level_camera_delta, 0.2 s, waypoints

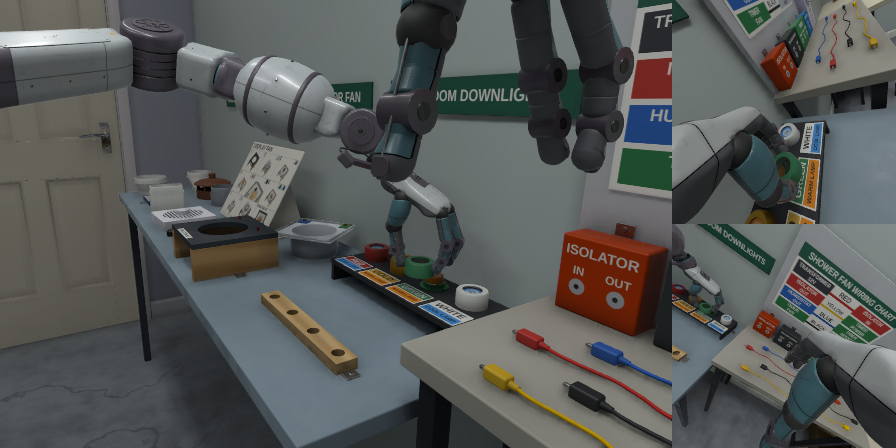R 93 23 276, 0 100 0, 86 0 50, 119, tips 21 -14 152, 30 130 154, 6 130 155. L 154 272 782, 1 100 0, -92 1 40, 45, tips 21 -23 153, 29 -89 154, 6 -89 154. Base. Camera 379, 0 25 97, 100 -1 0

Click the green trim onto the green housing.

R500500500500500500500t500500500i500500500 L532500522500493499486t503467492i500521495m500512497 B499501500
